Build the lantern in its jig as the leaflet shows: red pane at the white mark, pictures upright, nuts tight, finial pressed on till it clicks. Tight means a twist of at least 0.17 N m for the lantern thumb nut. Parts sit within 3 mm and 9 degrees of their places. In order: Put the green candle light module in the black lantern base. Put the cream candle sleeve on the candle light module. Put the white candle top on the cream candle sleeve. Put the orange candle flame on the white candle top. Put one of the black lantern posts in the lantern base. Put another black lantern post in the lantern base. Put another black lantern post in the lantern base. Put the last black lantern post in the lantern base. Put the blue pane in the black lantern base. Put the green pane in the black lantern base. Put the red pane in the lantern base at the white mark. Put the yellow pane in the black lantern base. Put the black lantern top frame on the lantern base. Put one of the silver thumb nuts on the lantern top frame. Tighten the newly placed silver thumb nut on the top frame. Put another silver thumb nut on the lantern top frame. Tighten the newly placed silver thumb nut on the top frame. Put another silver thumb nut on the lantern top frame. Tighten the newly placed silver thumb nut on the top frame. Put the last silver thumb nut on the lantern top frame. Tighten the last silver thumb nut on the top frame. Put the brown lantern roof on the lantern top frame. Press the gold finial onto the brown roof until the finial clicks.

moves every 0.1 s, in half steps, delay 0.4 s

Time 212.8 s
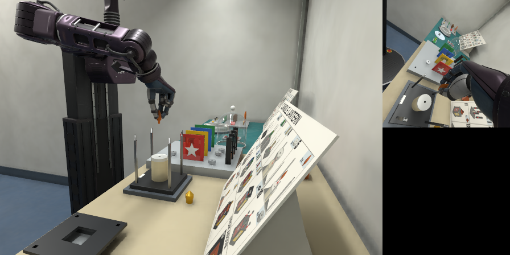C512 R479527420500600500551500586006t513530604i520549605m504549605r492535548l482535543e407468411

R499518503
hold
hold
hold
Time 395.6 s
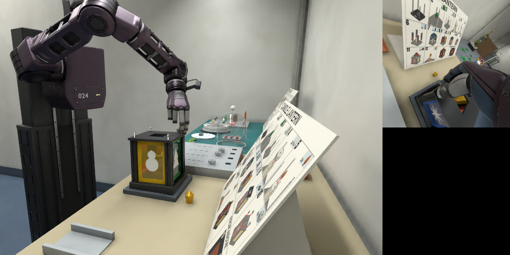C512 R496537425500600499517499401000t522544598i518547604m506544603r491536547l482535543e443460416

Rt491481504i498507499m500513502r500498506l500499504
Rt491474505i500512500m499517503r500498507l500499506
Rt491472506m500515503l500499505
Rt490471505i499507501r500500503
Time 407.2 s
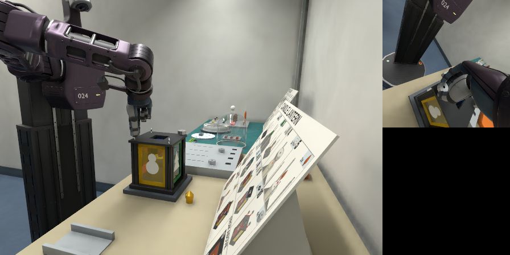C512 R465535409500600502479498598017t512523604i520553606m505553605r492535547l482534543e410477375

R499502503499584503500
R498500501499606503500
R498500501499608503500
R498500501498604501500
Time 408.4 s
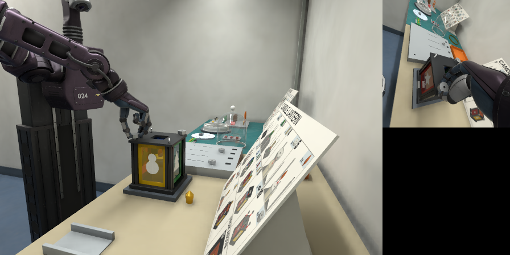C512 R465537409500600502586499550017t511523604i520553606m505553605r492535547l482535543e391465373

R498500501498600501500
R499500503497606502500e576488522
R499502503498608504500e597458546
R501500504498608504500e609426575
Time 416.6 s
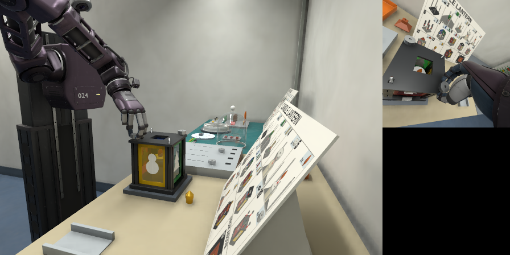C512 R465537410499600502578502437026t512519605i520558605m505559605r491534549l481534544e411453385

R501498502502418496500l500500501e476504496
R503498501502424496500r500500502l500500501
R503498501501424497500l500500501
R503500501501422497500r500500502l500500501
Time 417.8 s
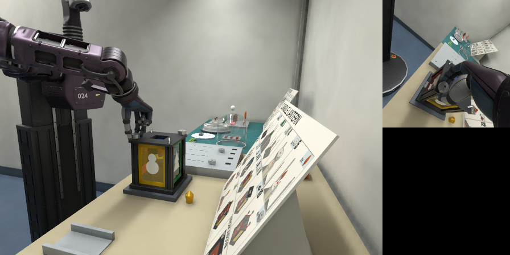C512 R464537409499600502528498596027t512519605i520559605m505559605r492534555l481534548e396481370

Rl500499501
Rt501504500i499497500m500496500
R501500502t501506500i499496500m500495500
R500500500m500495500
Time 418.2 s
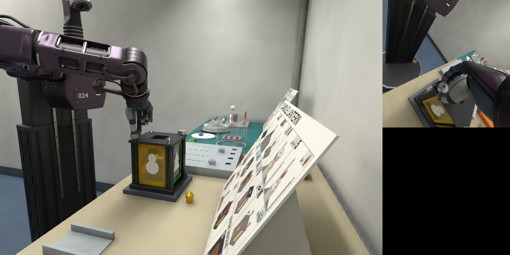C512 R465537409500600503492497600027t512519605i520559605m505559605r492534556l482534549e406484372

Rt500500499i500496500m500495500
R498500501498502501500t500502499i500499500m500499499
R500500500498536501500t500508498i500497499m500496498r500500499l500500499e473488491
R500500500498580501500t501514496i499495498m499494497r500500497l501500498
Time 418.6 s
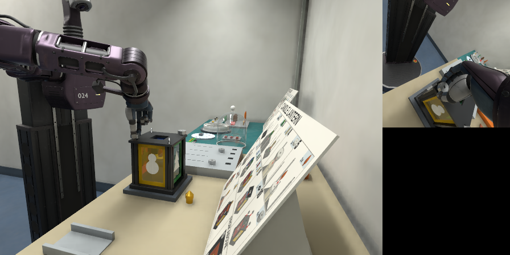C512 R465537409499600503493497600021t513522605i520556605m505556605r492534556l482533550e406484372

R497498499498608501500t501514496
R498498501498614501500t502514496i499493498m499493497l501500498e425464487
R499498503500604500500m500492497r500500498l500500498
R501498504500588500500t502512497i499492498r500500498
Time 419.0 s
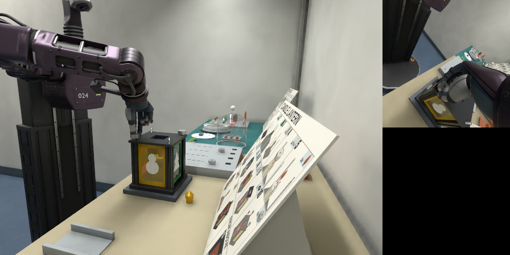C512 R465537409499600502508498600019t512523604i520555605m506555605r492534555l482533550e404484372

R499498503501576502500r500500498l500500498
R499498503501574502500e490470507
R499498503501576502500r500500498l501501498e492506498
R499498503498578501500e496536491
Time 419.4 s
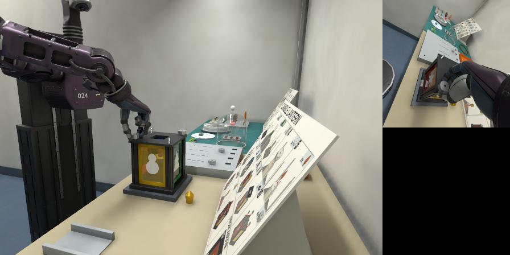C512 R465537409499600501573500568018t512525604i520555605m505555605r492534552l482533547e391477369

R501498502498588501500
R501498502498604501500r500501498l500501499
R502498503498614501500e576486517
R502498503498616501500e601448541
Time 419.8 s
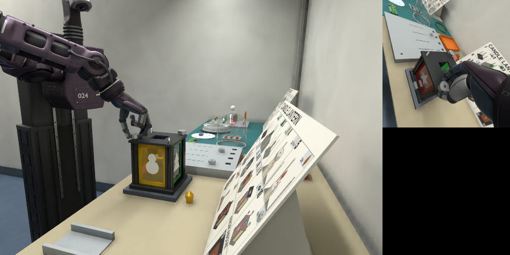C512 R464537409499600502597501523018t512524604i520555605m505554605r492534550l483533545e388472370

R502498503499616503500e613412567
R501498502498616504500t503514496m500494498r500501499l499501499e612396591
R501498502498616504500e603400610
R500498500498616504500e591412620
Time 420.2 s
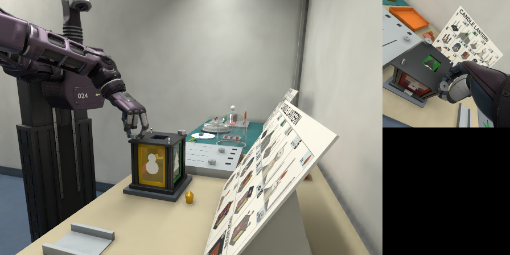C512 R464537409499600502589502454018t512524604i520555605m505554605r492535548l482534544e396475371

R501496502498586501500e559442590
R501496502498544501500
R500498500
hold
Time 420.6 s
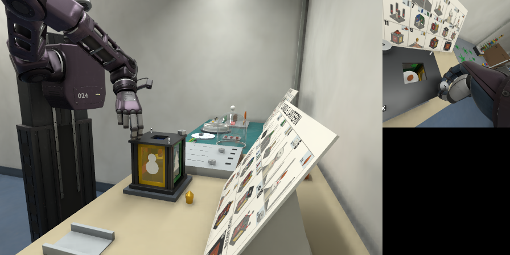C512 R465537409499600503530503405018t512524604i520554605m505554605r492536547l481535543e418457387

hold
R499498503500494500500t501510498i499496499m500496499e497490507
R499498503500482500500t500502500i500499500m500499500e493484507
R500498500500448500500t500498500i500502500m500502500
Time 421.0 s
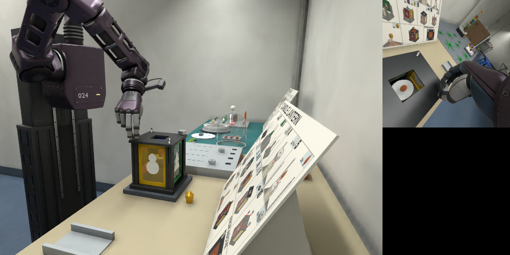C512 R465537409500600502501502400018t513523604i520554605m505554605r492536547l481535543e425450398

R500498500502414499500t500496500i500503500m500504500
R499500503502392499500i500504500e427518428
R498500504501388497500i500502500e407558398
R498500504502388496500m500502500r500499502l500500501e388590387
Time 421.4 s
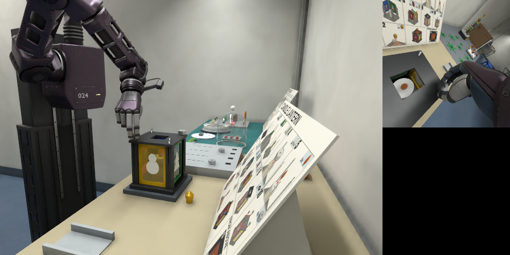C512 R465537409499600502510502401019t513523605i520555605m505554605r492536547l481535543e425449399

R498500501502386496500r500499503l501498504e381608399
R499500498501386497500i500501500l501497504e391590428
R500500500501390497500r500499505l500499503
R499498503502402496500l500500501
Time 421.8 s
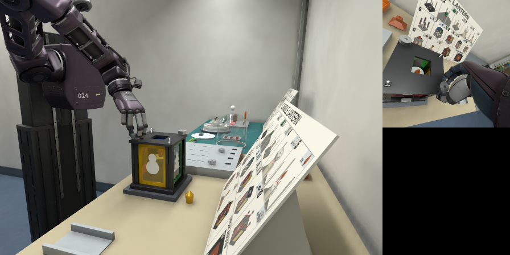C512 R465537409499600502574502433026t513519605i520558605m505558605r492536547l481535543e412452387

R502498503502418496500r500500504l500500501
R503498501502428496500r500500502l500500501e489506498
R503498501502430499500
R503498501502426499500l500500501
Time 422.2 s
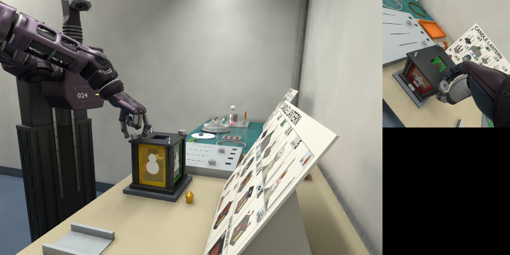C512 R464537409498600501600502503027t513519605i520559605m505559605r492534552l482533547e392468372

R501498502501422497500l501500502
R499500503501410497500
R499500503501398497500e549544501
R501500504503388498500
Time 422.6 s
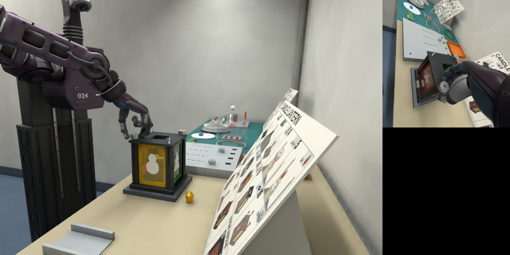C512 R465537409499600502586500552027t513519605i520559605m505559605r492534555l481533548e389469371

R501500504502390496500
R501500504501420497500e560512518
hold
R499498503498490501500
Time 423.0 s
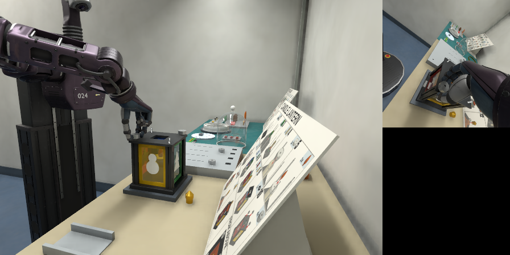C512 R465537409499600502538499592027t513519605i520559605m505559605r492534555l482533550e395479370

hold
hold
Rt499506500i500496500m500495500
hold
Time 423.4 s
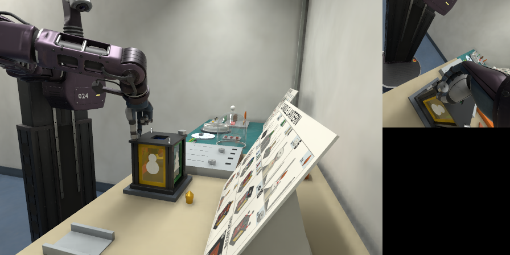C512 R465537409500600503494497600027t513519605i520559605m505559605r492534555l482533550e406483373

R501500502t500506500i500496500m500495500
Rt500501500i500496501m500499500
Rt500503499i499500500m500498499
Rt500509498i499497499m500495498
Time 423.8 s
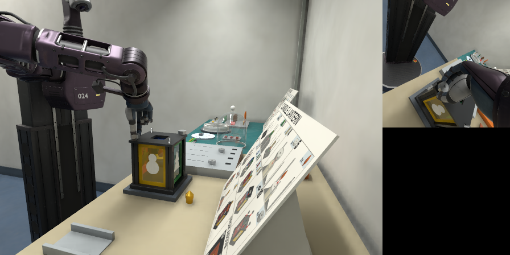C512 R465537409499600502493498600023t513522605i520557605m505557605r492534555l482533550e406482373

R499500503500518500500t501515496i499495498m500493498r500500498l500500498
R499500503498558501500i499494498m500493498
R498498501498596501500i499494498r500500497e426484479
R498498501498612501500t501515495i499493498m500493497l500500498
R499500503499608503500t501516495m499492497r500500498e435456492
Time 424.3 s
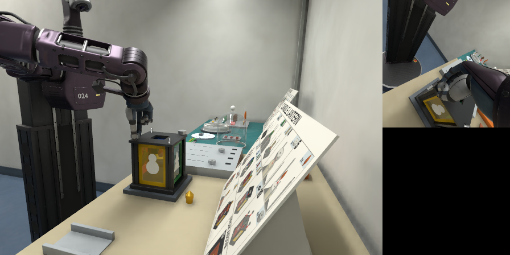C512 R465537409499600502493498600019t513523605i520556606m505555605r492534555l482533550e406483373

R501500502501592502500i499492498r500500498l501500498
R501498502500580500500r500500498l501501498
R499498503500574500500m500492497r499500498
R499500503499572503500e492476505
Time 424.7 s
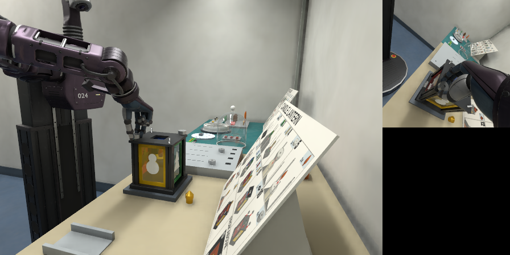C512 R465537409499600501546499589018t512525605i520555605m505555606r492534552l482533547e395480370

R499500503499572503500r500501498l500500498e495516496
R501500502499574503500e498546487
R501500502498588501500
R503498501498604501500
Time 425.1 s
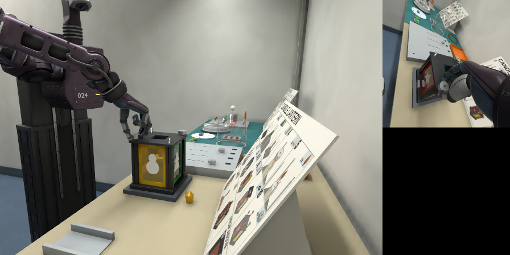C512 R465537409499600502588500548017t512525605i521555605m505555605r492534550l483534545e389469371

R503498501498614501500t503515495r499501499l499501500e579484522
R502500503499616503500e602444546
R502500503499614503500e613410574
R501498502498616504500e612396599
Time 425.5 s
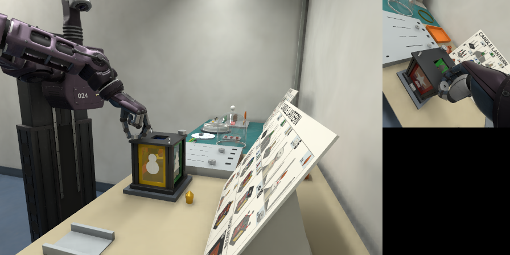C512 R464537409498600502600502497017t512525605i521555605m505555605r492534548l482534543e390474370

R500498500498616504500e600400616
R500498500498612504500e583418620
R500498500497578502500e553452585
R500498500498538501500
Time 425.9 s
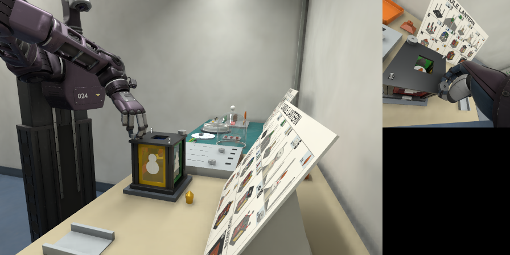C512 R465537409499600503569503428017t512524605i520554605m505554605r491535547l481535543e408465378

R500498500
hold
hold
R501498502500494500500t502510498i499497499m500496499e498492504
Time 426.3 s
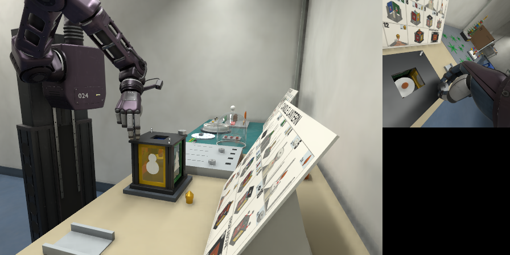C512 R465537409500600502506502400017t512524605i520554605m505554605r491535547l481535543e425449399

R500498500500482500500t500501500i500499500m500499500e492486505
R500498500500448500500t500498500i500502500m500502500
R501498502502412499500t500497500i500504500m500504500
R499500503502392499500t499497500i500505500m500504500e425526415
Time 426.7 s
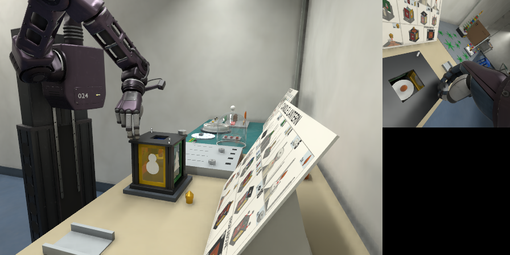C512 R465537409500600502501502400017t512524605i520554605m505554605r491535547l481535543e425449400

R498500504502386499500i500503500m500503500e403566384
R498500501502388496500r500500501l500500501e386596381
R498500501502388496500t500500499m500501500r500500503l501499503e382606400
R498500501502386496500r500499503l501498504e387598426
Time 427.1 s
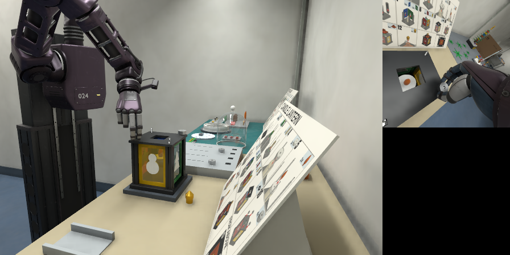C512 R465537409499600502534502406022t513520605i520555605m505556605r491535547l481535543e421447397

R498500501501390497500r500499505l501499503
R501500502502402496500t501500500i500501500
R502498503502414496500r500499504l500500501e476500496
R503498501502424496500l500500501
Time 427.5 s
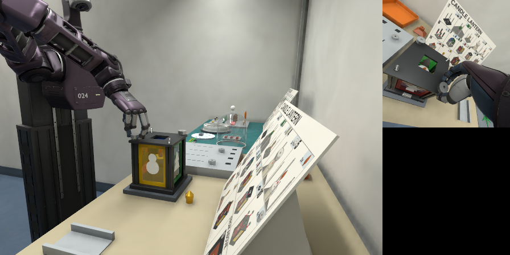C512 R465537409498600502591502458027t512519605i520558605m505559605r491535548l481535544e400463376

R502498499501424497500r500500502l500500501
R503498501501422497500l500500501
R499500503501418497500l500500501
R501500504502406499500
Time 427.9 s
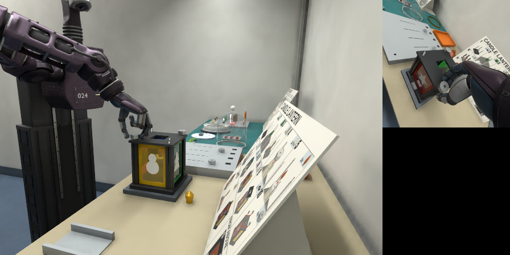C512 R465537409498600502597501525027t513519604i520559605m505559605r491534553l482534547e389469371

R501500504502394499500
R501500504502388496500l501500501e574534514
R501500504502396496500
R499498503501434497500
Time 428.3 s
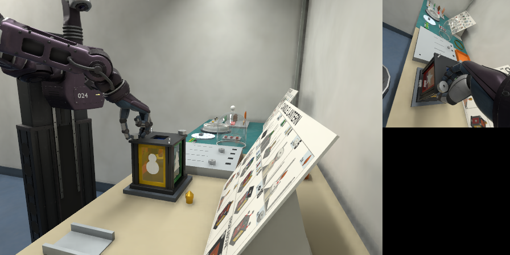C512 R465537409499600501571500571027t513519604i520559605m505559605r491534555l482534549e390476369

R499500503498474501500l500499501
hold
hold
Rt500501500m500499500
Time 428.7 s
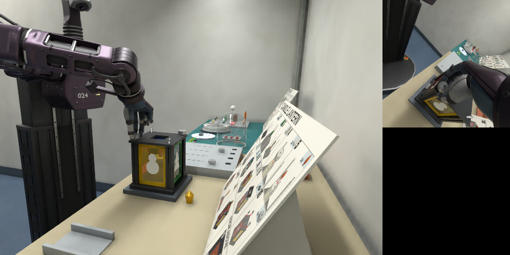C512 R465537409500600503505497600027t513519604i520559605m505559605r491534555l482534549e403484371

Rt500505500i500496500m500495500
hold
R499498503t500504500i500496500m500495500
Rt500499500i500496500m500500499
